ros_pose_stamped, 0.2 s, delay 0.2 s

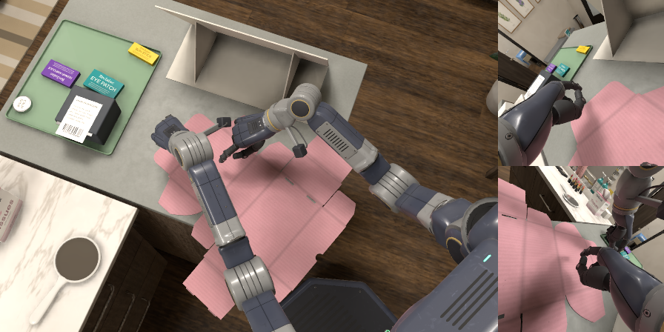R 583 -68 925, 6 13 -99, 46 88 14, 0, tips 33 78 94, 29 110 121, 6 40 64, -10 37 58, -22 37 54. L 707 49 940, 4 0 -100, -100 3 -4, 0, tips 33 -78 94, 29 -110 121, 6 -40 64, -10 -37 59, -22 -37 55. Base. Camera 227 223 2096, 26 -22 -94, -64 -77 0
right_pose: {position: {x: 0.5833, y: -0.0676, z: 0.9248}, orientation: {x: 0.236, y: 0.969, z: 0.069, w: 0.016}}
right_gripper: {position: 0.0000}
right_thumb: {thumb_x: 0.0331, thumb_y: 0.0779, thumb_z: 0.0941}
right_index: {index_x: 0.0289, index_y: 0.1103, index_z: 0.1208}
right_middle: {middle_x: 0.0057, middle_y: 0.0402, middle_z: 0.0642}
right_ring: {ring_x: -0.0097, ring_y: 0.0372, ring_z: 0.0584}
right_little: {little_x: -0.0220, little_y: 0.0374, little_z: 0.0541}
left_pose: {position: {x: 0.7066, y: 0.0488, z: 0.9401}, orientation: {x: -0.695, y: 0.719, z: -0.015, w: 0.013}}
left_gripper: {position: 0.0000}
left_thumb: {thumb_x: 0.0328, thumb_y: -0.0782, thumb_z: 0.0944}
left_index: {index_x: 0.0292, index_y: -0.1098, index_z: 0.1214}
left_middle: {middle_x: 0.0057, middle_y: -0.0404, middle_z: 0.0637}
left_ring: {ring_x: -0.0100, ring_y: -0.0375, ring_z: 0.0590}
left_little: {little_x: -0.0218, little_y: -0.0370, little_z: 0.0547}
base: {forward: 0.0000, left: 0.0000, turn_left: 0.000}

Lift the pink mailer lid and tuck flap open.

right_pose: {position: {x: 0.5828, y: -0.0635, z: 0.8922}, orientation: {x: 0.236, y: 0.969, z: 0.069, w: 0.016}}
right_thumb: {thumb_x: 0.0331, thumb_y: 0.0778, thumb_z: 0.0941}
right_index: {index_x: 0.0293, index_y: 0.1103, index_z: 0.1215}
right_middle: {middle_x: 0.0059, middle_y: 0.0403, middle_z: 0.0642}
right_ring: {ring_x: -0.0097, ring_y: 0.0372, ring_z: 0.0582}
right_little: {little_x: -0.0218, little_y: 0.0375, little_z: 0.0541}
left_pose: {position: {x: 0.7093, y: 0.0502, z: 0.9395}, orientation: {x: -0.695, y: 0.719, z: -0.015, w: 0.012}}
left_thumb: {thumb_x: 0.0327, thumb_y: -0.0778, thumb_z: 0.0951}
left_index: {index_x: 0.0286, index_y: -0.1108, index_z: 0.1208}
left_middle: {middle_x: 0.0057, middle_y: -0.0404, middle_z: 0.0636}
left_ring: {ring_x: -0.0101, ring_y: -0.0378, ring_z: 0.0589}
left_little: {little_x: -0.0219, little_y: -0.0375, little_z: 0.0541}
base: {forward: 0.0000, left: -0.0001, turn_left: 0.000}
